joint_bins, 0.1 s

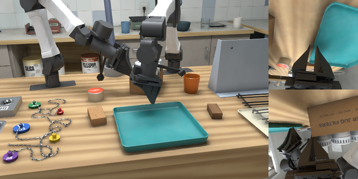R joints 53 -13 148 -18 85 -3, 276 7 84, 47 76 -45, -86 52 -1, 2. L joints 35 42 65 66 78 -60, 434 38 39, -2 -24 -97, 99 -11 1, 19. Camera 1230 -277 426, -89 27 -38, 30 95 -1

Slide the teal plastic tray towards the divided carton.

128 128 128 128 128 128 0 128 128 131 124 128 128 47
